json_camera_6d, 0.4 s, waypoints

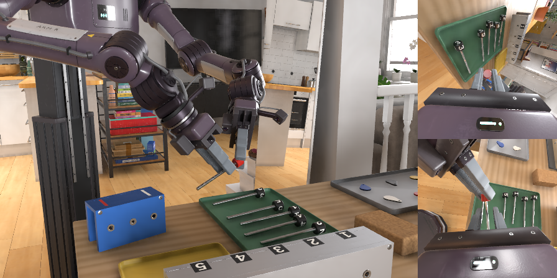R 30 55 777, 62 71 33, 50 -4 -86, 26. L 64 40 801, -11 74 -66, 5 -66 -75, 18. Camera 303, -2 -98 -21
{"right": {"position": [0.030, 0.055, 0.777], "rotation": [0.604, -0.698, 0.384, 0.504, -0.039, -0.863], "gripper": 0.026}, "left": {"position": [0.064, 0.040, 0.801], "rotation": [0.993, 0.117, -0.033, 0.053, -0.663, -0.747], "gripper": 0.018}}

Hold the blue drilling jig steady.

{"right": {"position": [0.012, 0.038, 0.767], "rotation": [0.610, -0.692, 0.386, 0.506, -0.035, -0.862], "gripper": 0.066}, "left": {"position": [0.064, 0.040, 0.800], "rotation": [0.993, 0.116, -0.034, 0.052, -0.664, -0.746], "gripper": 0.000}}
